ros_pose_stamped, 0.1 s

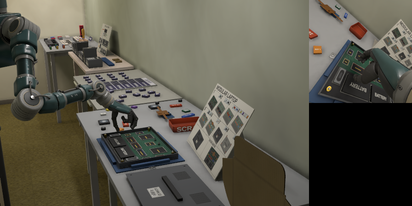R 342 -420 72, 6 -4 -100, 85 -53 7, 48, tips 15 15 124, 24 78 125, 6 79 125, -10 40 66, -22 39 59. Base. Camera -902 -1751 704, 71 65 -28, 67 -74 -4
pose: {position: {x: 0.3421, y: -0.4204, z: 0.0718}, orientation: {x: 0.874, y: 0.485, z: 0.019, w: 0.031}}
gripper: {position: 0.0483}
thumb: {thumb_x: 0.0153, thumb_y: 0.0154, thumb_z: 0.1242}
index: {index_x: 0.0237, index_y: 0.0785, index_z: 0.1254}
middle: {middle_x: 0.0061, middle_y: 0.0789, middle_z: 0.1253}
ring: {ring_x: -0.0098, ring_y: 0.0401, ring_z: 0.0661}
little: {little_x: -0.0215, little_y: 0.0393, little_z: 0.0592}
base: {forward: 0.0000, left: 0.0000, turn_left: 0.000}

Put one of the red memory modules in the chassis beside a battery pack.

pose: {position: {x: 0.3829, y: -0.3765, z: 0.0743}, orientation: {x: 0.887, y: 0.462, z: 0.008, w: 0.016}}
gripper: {position: 0.0440}
thumb: {thumb_x: 0.0154, thumb_y: 0.0183, thumb_z: 0.1245}
index: {index_x: 0.0236, index_y: 0.0762, index_z: 0.1254}
middle: {middle_x: 0.0061, middle_y: 0.0763, middle_z: 0.1253}
ring: {ring_x: -0.0098, ring_y: 0.0402, ring_z: 0.0659}
little: {little_x: -0.0208, little_y: 0.0394, little_z: 0.0585}
base: {forward: -0.0001, left: -0.0001, turn_left: 0.000}
